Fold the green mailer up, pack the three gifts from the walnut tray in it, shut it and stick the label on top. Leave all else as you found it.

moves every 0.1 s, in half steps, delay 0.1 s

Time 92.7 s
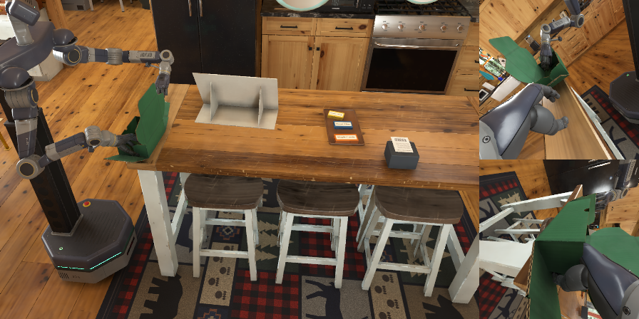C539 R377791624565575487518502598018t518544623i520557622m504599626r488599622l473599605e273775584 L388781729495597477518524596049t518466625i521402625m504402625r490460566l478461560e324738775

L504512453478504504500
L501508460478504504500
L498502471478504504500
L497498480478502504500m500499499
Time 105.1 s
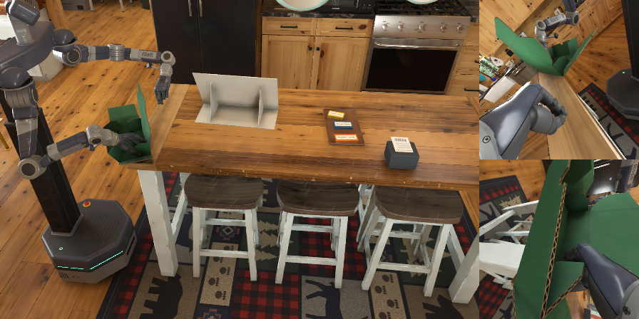C539 R378790625562577488516501599021t514540624i520550618m504600625r485596622l472597606e277774581 L390781726496599485521516597000t515459623i524451625m506451625r490459560l478460555e328731776

R512504505505498517500t510519492 Li500498500
R512504505505498517500t511519492
R512504505503500518500t512519493l499503499
R510504506503500518500t513518492l498504498
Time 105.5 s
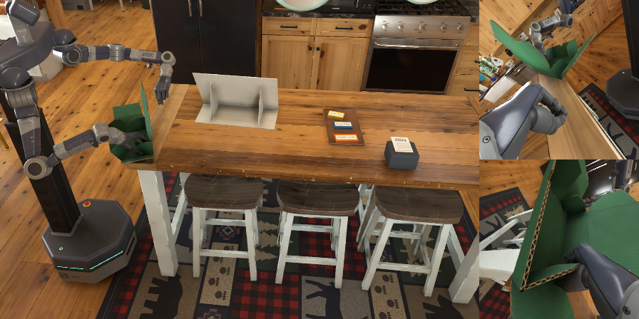C539 R381790627552585492515500599020t514540624i520550619m504598626r485597622l473597606e286770576 L390781726496599485521516597000t515459623i524451625m506451625r490459560l478460555e328731776

R509506504505498517500
R509506502505498519500
R509506502504498522500t508519492l500498501
R509506502504498522500t509519492l501494503
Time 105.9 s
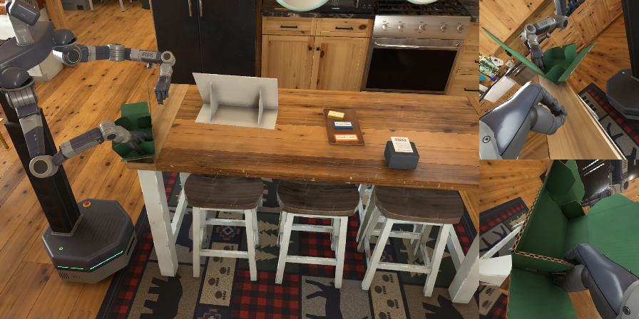C539 R382790628540592496513499599020t515540624i520550619m504598626r485597622l472600604e297764572 L390781726496599485521516597000t515459623i524451625m506451625r490459560l478460555e328731776

R509506502504498522500t510518492
R506506500504500522500t511518492l501494503
R506508500504500522500t512518492
R506506498506498521500t513518492l499501500
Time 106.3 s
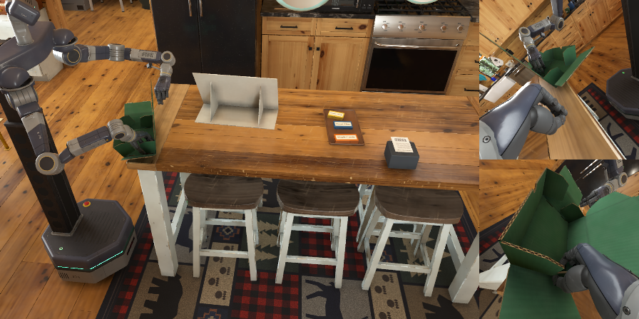C539 R384790628526597499512498599020t515540624i520550619m504598626r485597622l474593608e305760571 L390781726496599485521516597000t515459623i524451625m506451625r490459560l478460555e328731776

R504506499
R502508499500500506500
hold
hold
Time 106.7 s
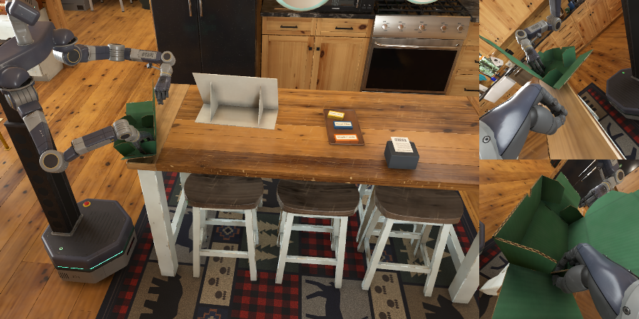C539 R384790629519598501511497599020t516539624i520551619m504598626r485597622l475593608e307759571 L390781726496599485521516597000t515459623i524451625m506451625r490459560l478460555e328731776

L483468507t500498499i502495501
L471438514t500508501i503487503m501491502r500500502l500501501
Rt508519492l496510496 L463434510t499527502i505469504m501476503l501501503e470476527
L458444497500496500500t499539501i503459501m500466501l501501503e468480526
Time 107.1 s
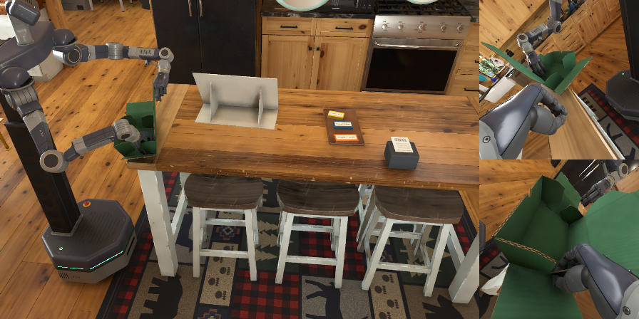C539 R384790629519598500512497599020t516539624i520551619m504598626r485597622l475593608e307759571 L386773728497599485521516597001t515462623i525446627m506446626r490459561l478460555e323728780

Rl495509496 L449454479502478501500t500532500i501468499m499468499r500500502l501501503e445490532
Rt510518492l495508496 L442464462506456500500i498481497r500500502l500500502e421498537
Rt511517492l494508496 L446474457506446500500t500506499i497492497m500491499r500500502l500500502e421500530
Rt512517493l493509496 L457480456504444501500t500501500i498495497r500500502e432494523
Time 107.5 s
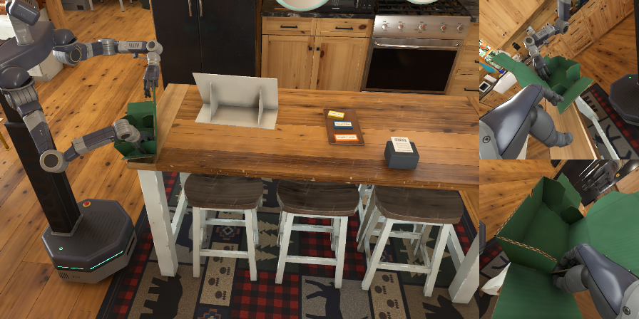C539 R384790629519598500511497599020t515540623i520551619m504598626r485597622l474598606e308759571 L375764723500599488499512599072t515498624i526411628m506411626r490459564l479461559e308727787

L462486454505442503500i499498498
L466488453507442502500r500501501
L472488450507442502500r500501501
L478490444504442501500t501499501i499501500
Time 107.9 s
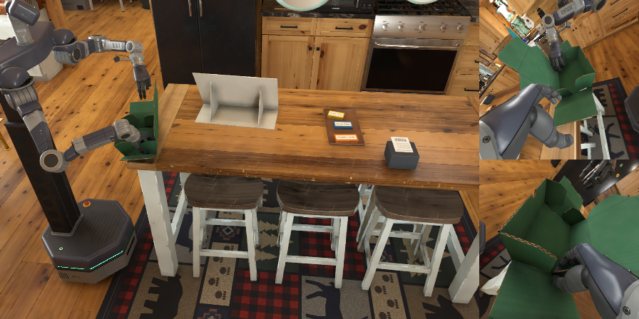C539 R384790629519598500511497599020t515540623i520551619m504598626r485597622l472601604e308759571 L368761713503600494457507590074t514499624i524409626m506409626r490459566l479461560e299721791

L483494440502444501500e531470500
L494498427499444498500t500499500e567524479
L511502412496446495500e603586446
R499508498 L524504398493446490500e628600415
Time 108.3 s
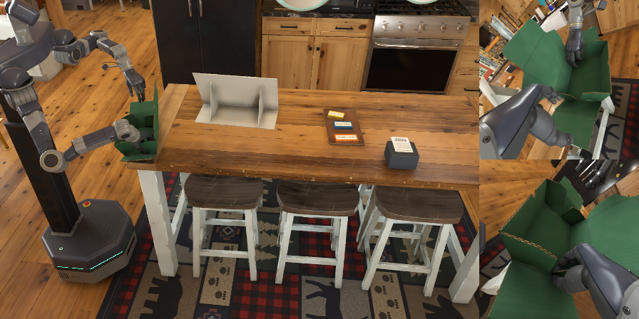C539 R384790629519598500511497599020t515540623i520551619m504598626r485597622l472602603e308759571 L365760701504600497428505569073t515498625i523409626m506409626r490460566l479461560e307720789

L527510389492446486500
L526514391491452484500
L522518409494464485500
L515530436497476490500
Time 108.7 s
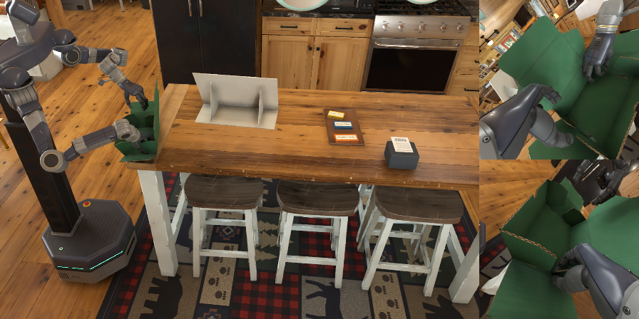C539 R384790629519598500511497599020t515540623i520551619m504598626r485597622l472602603e308758571 L371762679515599494408516537073t515497624i523409626m506409626r490460566l479461560e334737767

L510548468499488496500e515522463
R498508499501502502500 L506568490499496498500e488524495
L501584498e473530507
L499588498e471532506
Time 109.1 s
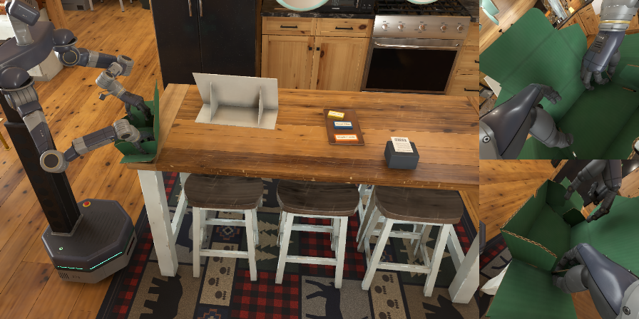C539 R384790629519598501511497599020t515540623i520551619m504598626r485597622l471603603e307759571 L374775670520598495406521526073t515497624i523409626m506409626r490460566l479461560e338744757

L502572499e477524506
L506548500500502500500e487512506
L518522505500504500500
L527506507500508500500
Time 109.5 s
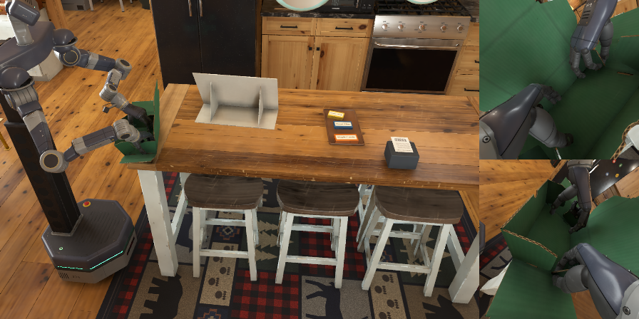C539 R384790629519598501512497599020t515540623i520551619m504598626r485597622l471603603e307759571 L375788669520598495406521526073t515497624i523409626m506409626r490460566l479461560e335748758

Rt508517493l502494503 L529498507500512500500
Rl503494503 L528498505500516500500
L525498501500518500500
Rt509517493l502496502 L525498501500518500500
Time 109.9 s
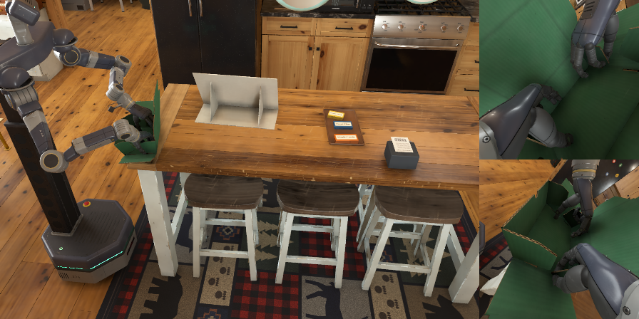C539 R384790629519598501512497599020t515540623i520551619m504598626r485597622l473599605e307759571 L382788671519598493409520536073t515498624i523409626m506410626r490460566l479461560e335742762

Rt510517493l500501500 L525500499500518500500e509468516
Rt511517493 L525500499500516500500m500498500e511468511
L522500498500516500500e511470509
L520500498498516501500e510472506
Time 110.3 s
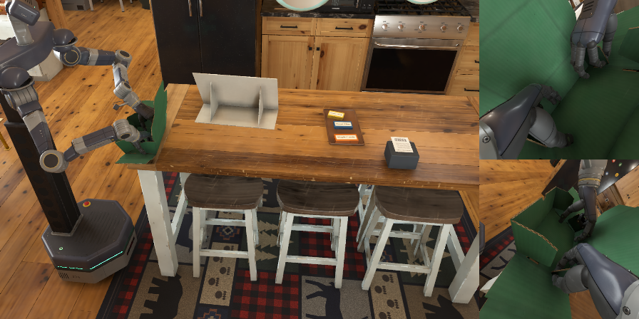C539 R384790629518598501512497599020t516540623i520552619m504598626r485597622l473598606e307759571 L387789671518598491414520548073t515498624i523409626m506410626r490460566l479461560e337736765

R498510499 L520500497500514500500m500498499
R498512499 L518498497499512498500m500497499
R498514499
R498516499
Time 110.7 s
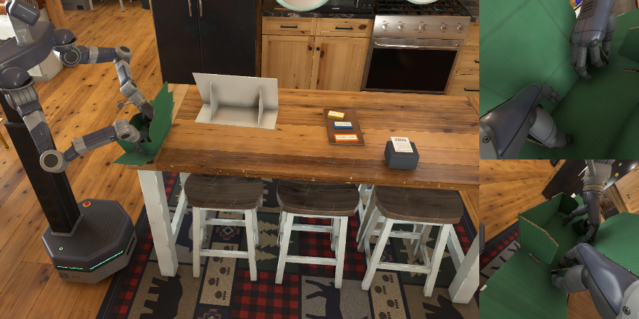C539 R384790629518598501512497599020t517540624i519552619m504598626r485597622l473598606e307759571 L391788670517598489419521556073t515497624i523409626m506410625r490460566l479461560e339732765

hold
Lt501500500
hold
Lm499497501
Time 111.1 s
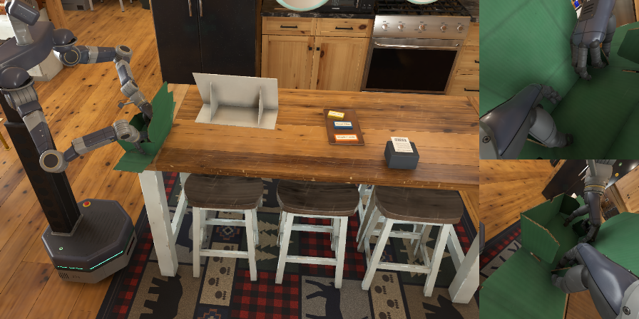C539 R384791629519598501512497599020t517540624i519552619m504598626r485597622l473598606e307759571 L391788670517598488420521556072t515497624i523409626m507410625r490460566l479461560e339732766

hold
hold
L496476501
L493452504
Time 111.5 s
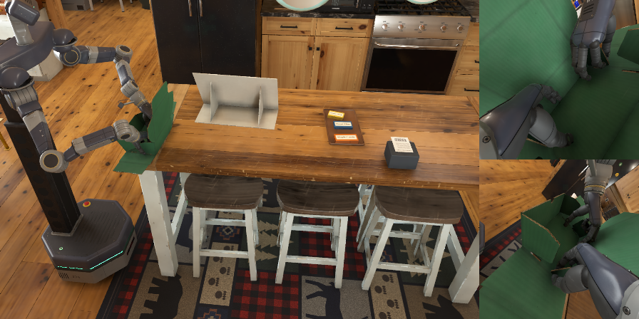C539 R384791629519598501512497599020t517540624i519552619m504598626r485597622l473598606e307759571 L391788670517598488420521556073t515497624i523409626m506408626r490460566l479461560e339731766

L487442504e508458508
L479440500501504502500m500501500
L473432491506520507500m501502500
L465428485511538509500
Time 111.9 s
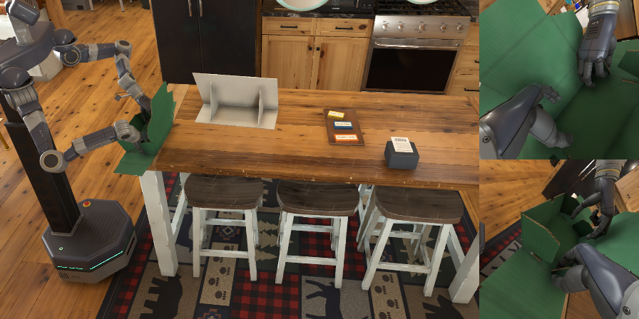C539 R384791629518598501512497599021t517540624i519552619m504598626r485597622l473598606e307759571 L389777670517598488420521557074t515497624i523409626m506407626r490460566l479461560e340723768

L453434480511548511500
L441448481510546512500e506404490
L423472486506528507500e498446499
L409496492501510504500e492490508
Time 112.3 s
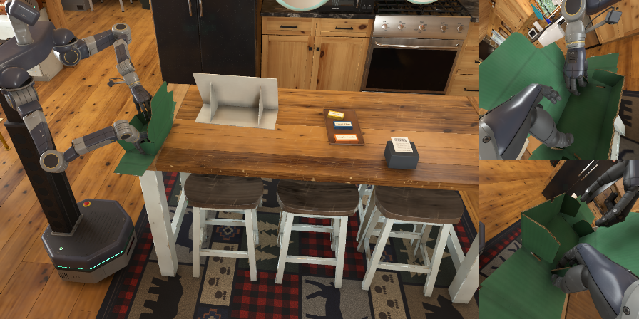C539 R384791629518598501512497599020t517540624i519552619m504598626r485597622l473598606e307759571 L377763667506600493443509581073t515497624i523409626m507409626r490460566l479461560e343699768

L415514499e493514510
L432524500
L460542499500500500500
L487560499
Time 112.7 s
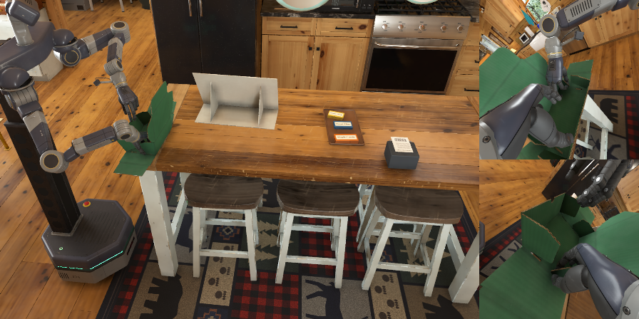C539 R384791629519598501512497599021t517540624i519552619m504598626r485597622l473598606e307759571 L361765666505600493444509582073t515497624i523409626m507409626r490460566l479461560e341702769

L500564500
L506556498
L531532493e512506484
L557510488e522478475
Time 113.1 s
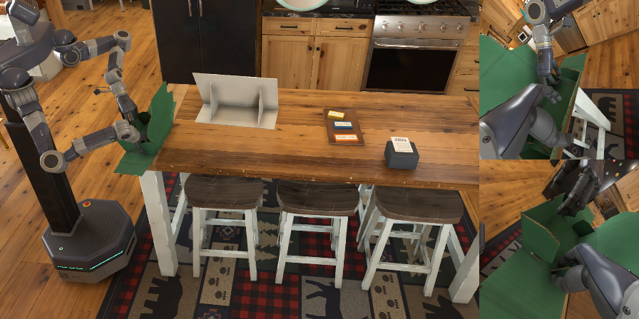C539 R384791629518598500512497599021t517540624i519552619m504598626r485597622l473598606e307759571 L361779666505600493444509582073t515497624i523409626m507409626r490460566l479461560e343713768

L557498488
L541496491
L528496494t499499501
L515498496
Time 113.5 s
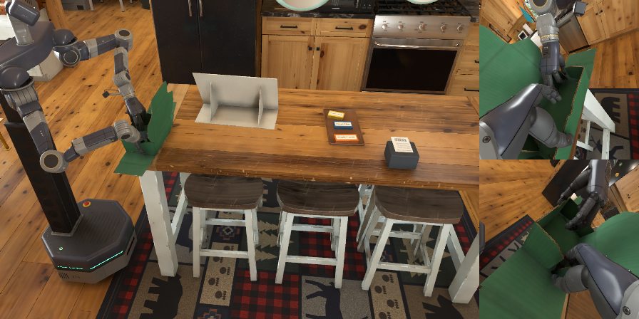C539 R384791629518598501512497599021t517540624i519552619m504598626r485597622l473598606e307759571 L372779664505600493444508582074t516498624i523409626m507409626r490460566l479461560e346709764

L508498498
Lt498498500
Lt498497500
hold
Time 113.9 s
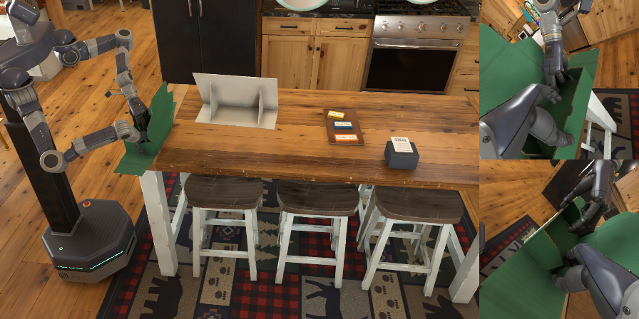C539 R384791629519598501512497599021t517540624i519552619m504598626r485597622l473598606e307759571 L373779664505600493444509582074t516499625i523409626m507409626r490460566l479461560e346709764

R498512499500500500500
R493514498497504488500 Lt497497500
R489516499492510477500 Lt497496499
R489516499490510472500
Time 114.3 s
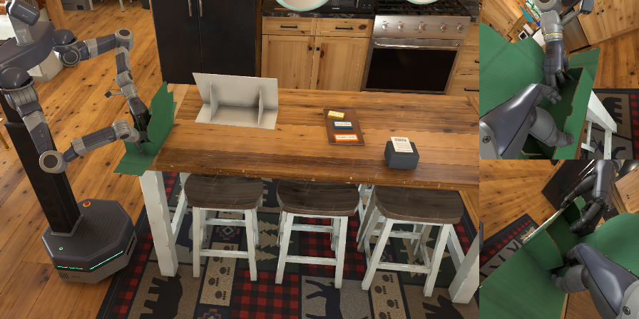C539 R384791628525597498514498599020t517540623i519552619m504598626r485597622l473598606e303762572 L373779664505600493444509582074t515498625i523409626m507409626r490460566l479461560e346709764

R489516499492508471500
R489518499491506469500
R489518499491502467500t506517493l500501499
R489520499490500465500t505517493
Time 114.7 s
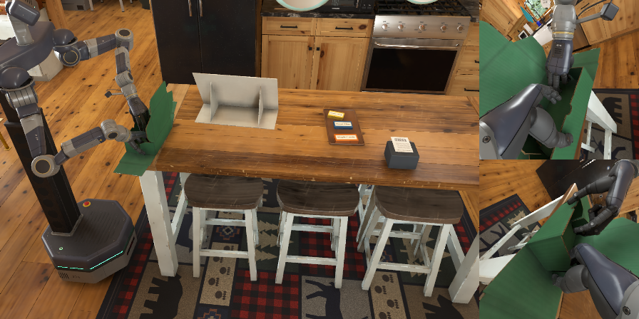C539 R383791628547588490520500598020t517540623i519552619m504598626r485597622l473598606e290770576 L373779664505600493444509582072t515497624i523409626m507409626r490460566l479461560e346709764

R490518501491498467500e432532540
R492516500491498475500t507517493
R494514500493498483500 L498496499t499498501
Rt508517493 L492478500
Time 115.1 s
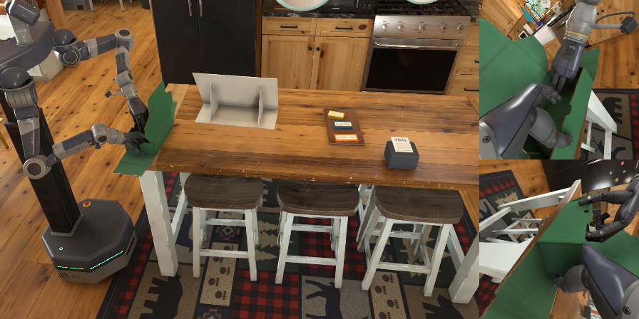C539 R383791628565575485520501598020t517540623i519552619m504598626r485597622l473595607e279775583 L374779664505600493444509582072t514496624i523409626m507409626r490460566l479461560e346709764

L487456504
R496516501498498501500 L483438507t501501500e491446507
R496514501499498502500 L485428513500504500500t501502500
L496432530500510500500
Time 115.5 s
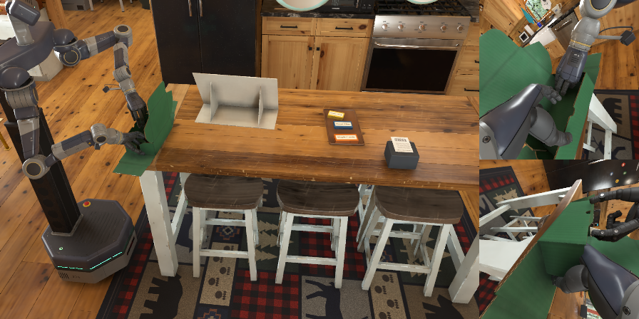C539 R383791628565574485520502598020t517540623i519552619m504598626r485597622l473595607e279774583 L372770665505600493444509582071t514495625i523409626m507409626r490460566l479461560e345702766

L512442551501518502500t501501500
L523456566501524502500e446504552
L529466573500528500500e449564556
L533478580500534500500
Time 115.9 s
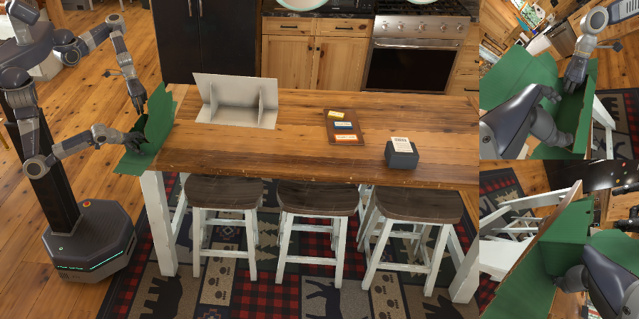C539 R383791628565575485520502598020t517540623i519552619m504598626r485597622l473595607e280774582 L373757675504600493454508588072t515497625i523409626m507409626r490460566l479461560e335693774

L542486592502540501500
L549492601502540501500
L550494604502540501500e493534504
L548500611502538499500e503516497
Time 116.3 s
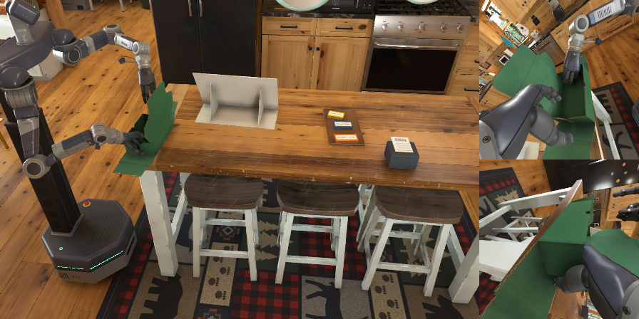C539 R383791628565575485520502598020t517540624i519552619m504598626r485597622l473595607e280774582 L382754695502600492479508598073t515497625i523409626m507409626r490460566l479461560e327709781

L543506619500534500500e509516493
L539514624498530501500e512518490
L537522625498528501500e519510486
L530530608496524501500e528506482
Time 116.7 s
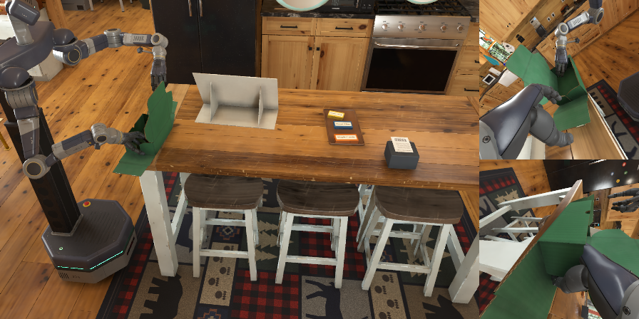C539 R383791628565575485520502598020t517540624i519552619m504598626r485597622l473595607e280774582 L393755724500599489507511599073t515497625i523409626m507409626r490460566l479461560e328714780

L522534579494518502500
L513546546496512501500
L505562517497506503500
L499584496495502504500
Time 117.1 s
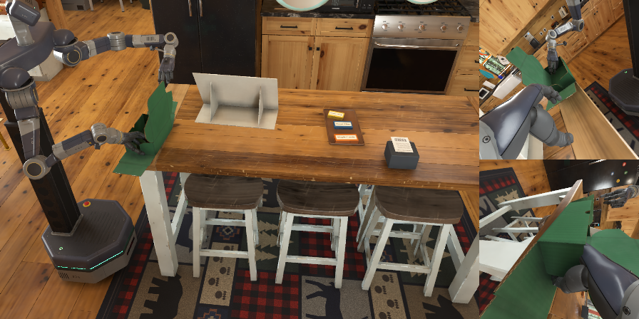C539 R383791628565575485520502598020t517540624i519552619m504598626r485597622l473596607e280775582 L397764739498599484519516597073t515497625i523409626m507409626r490460566l479461560e332719776

L495604483492500502500e505552480
L492588479
L495542489
L499508496500500500500
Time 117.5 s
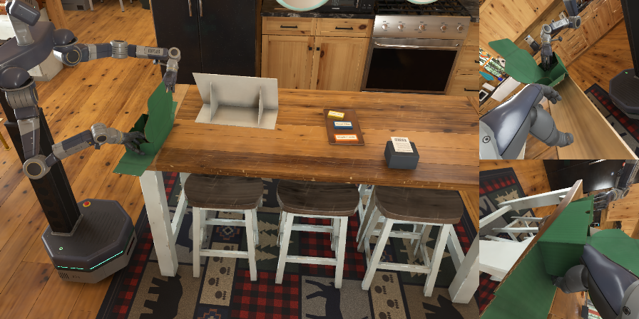C539 R383791628565575485520502598020t517540624i519552619m504598626r485597622l473596607e280774582 L397782736496598480519521596073t515497625i523409626m507409626r490460566l479461560e333727774

hold
hold
Lt502486500i498494500m497493500
Lt504471500
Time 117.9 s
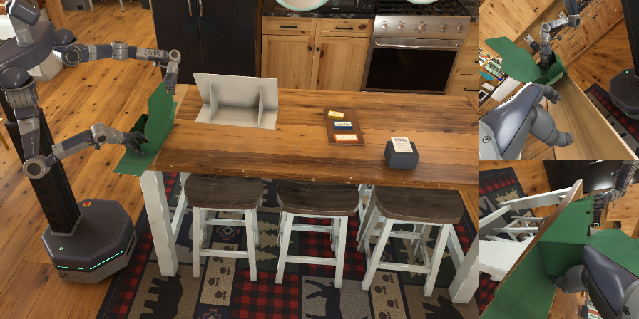C539 R383791628565575485520502598020t517540624i519552619m504598626r485597622l473596607e280774582 L397783736496598479519521596072t515497625i523409626m507409626r490460566l479461560e333728773

Lt503471500i498494500
Li499497500
hold
hold
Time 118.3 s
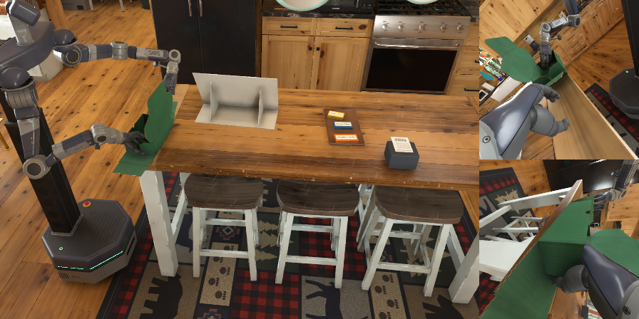C539 R383791628565575485520502598020t517540624i519552619m504598626r485597622l473596607e280774582 L397783736496598479519521596050t518467625i521402626m504402626r490460566l479461560e333728773

hold
hold
hold
L502508479490502501500
R498512501 L505518459482504503500
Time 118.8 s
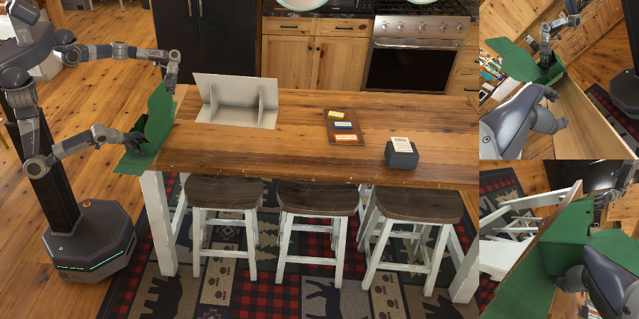C539 R383791628565575485520502598020t517540624i519552619m504598626r485597622l473596606e280774582 L397783734496597476520524595049t518466625i521402626m504402626r490460566l479461560e334729772

R498510501 L506518455479504506500
L506508461479502506500
L502498470478502504500m501499499
L497490474478502504500
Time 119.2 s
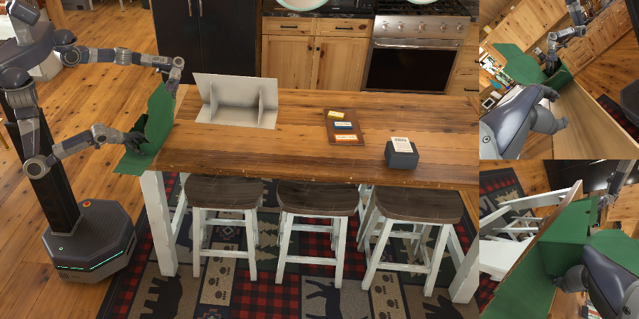C539 R383791628565575485520502598020t517540624i519552619m504598626r485597622l473596606e280774582 L398785725491592461520540589049t518466625i521402626m504402626r490460566l479461560e338734765

L493484475478500504500m500499500
L490478470474498505500
L483470447463500508500e498522486
L479466425455500510500
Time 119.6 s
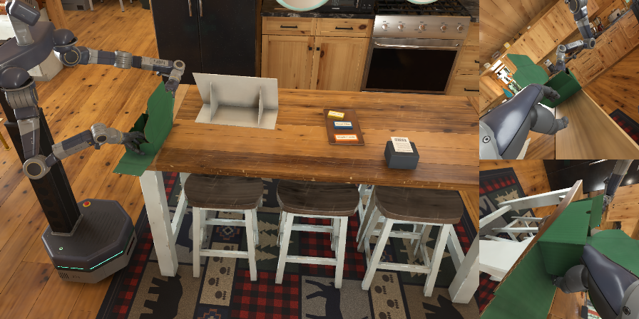C539 R383791628565575485520502598020t518540624i519552619m504598626r485597622l473597606e280774582 L396780717487581442518559579049t518465625i521402626m504401626r490460566l479461560e338738763

L480476422461500509500
L483486430471500508500m500501500
L486494442479500506500m500501499
L487498454487500504500
